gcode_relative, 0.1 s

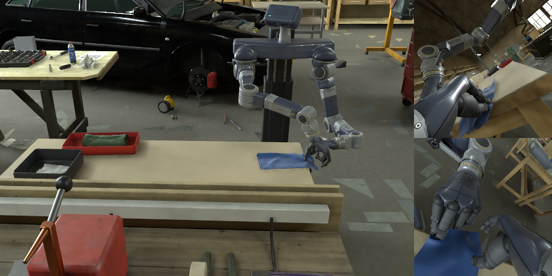R 543 108 845, -4 -26 -97, 15 95 -26, 62, tips 15 8 125, 24 85 125, 7 85 125, -10 40 66, -21 39 59. L 445 97 835, 12 -71 -70, -12 69 -72, 0, tips 14 -40 125, 24 -46 124, 7 -49 126, -10 -43 56, -22 -41 51. Base. Camera 2217 -292 1744, -90 -5 -43, -5 100 -1

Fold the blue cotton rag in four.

T1 G91 G1 X0.1 Y1.3 Z0.1 A0.0 B0.0 C-0.5 S61.8
